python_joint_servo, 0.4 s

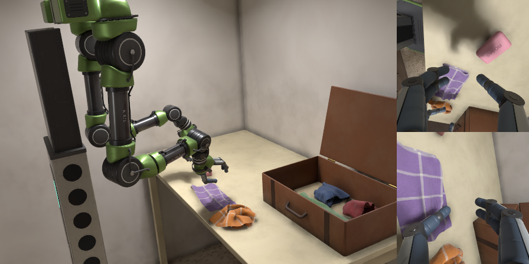R joints -18 -15 110 13 -86 14, 461 -67 117, 70 25 -67, 70 -12 70, 46, tips 0 -32 146, 12 31 147, -12 31 147. L joints -1 -11 112 4 -60 -163, 458 174 123, 1 -26 -97, 98 20 -4, 50, tips 0 34 146, 12 -33 147, -12 -33 147. Torso joints 731. Base. Camera -218 -1438 815, 38 87 -31, 90 -43 -9
right.servo_j([-0.316, -0.255, 1.919, 0.233, -1.494, 0.238])
right.gripper.move(0.046)
right.move_thumb(0.000, -0.032, 0.146)
right.move_index(0.012, 0.031, 0.147)
right.move_middle(-0.012, 0.031, 0.147)
left.servo_j([-0.009, -0.201, 1.950, 0.078, -1.056, -2.847])
left.gripper.move(0.050)
left.move_thumb(0.000, 0.034, 0.146)
left.move_index(0.012, -0.033, 0.147)
left.move_middle(-0.012, -0.033, 0.147)
torso.move(0.731)
base.move(0.000, 0.000, 0.000)

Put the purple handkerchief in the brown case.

right.servo_j([-0.404, -0.179, 1.859, 0.442, -1.442, 1.089])
left.servo_j([-0.008, -0.202, 1.950, 0.078, -1.053, -2.850])
left.gripper.move(0.051)
left.move_thumb(0.000, 0.035, 0.146)
left.move_middle(-0.012, -0.034, 0.147)
